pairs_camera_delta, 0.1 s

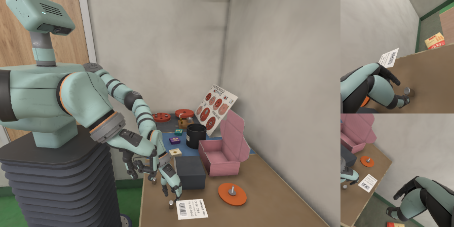R -59 132 339, -1 93 36, 99 4 -10, 11, tips 12 23 104, 13 56 105, 5 37 62. L 4 285 542, 0 93 36, -78 -23 58, 17, tips 13 -18 105, 12 -60 105, 5 -36 62. Base. Camera 509, 0 -93 -36

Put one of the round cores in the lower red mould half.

R: rotation rx=+0.1 ry=-0.1 rz=-0.1 grip=+1 thumb thumb_x=+0 thumb_y=+0 thumb_z=+0 index index_x=+0 index_y=+0 index_z=+0 middle middle_x=+0 middle_y=+0 middle_z=+0 | L: position x=+1 y=+8 z=+1 rotation rx=+0.2 ry=-3.6 rz=-1.3 grip=-1 thumb thumb_x=+0 thumb_y=+0 thumb_z=+0 index index_x=+0 index_y=+0 index_z=+0 middle middle_x=+0 middle_y=+0 middle_z=+0
